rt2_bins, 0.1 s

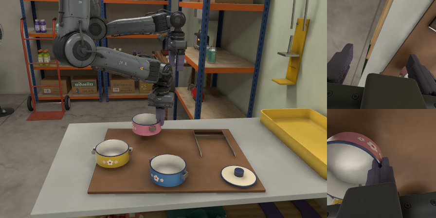R 308 -146 101, 1 0 -100, 86 -51 1, 4. L 457 74 275, 0 0 -100, 0 -100 0, 94. Base. Camera -35 -1092 560, 33 87 -37, 94 -34 3

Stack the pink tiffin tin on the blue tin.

0 128 108 134 128 128 137 255 128 128 128 128 128 128 0 128 128 128
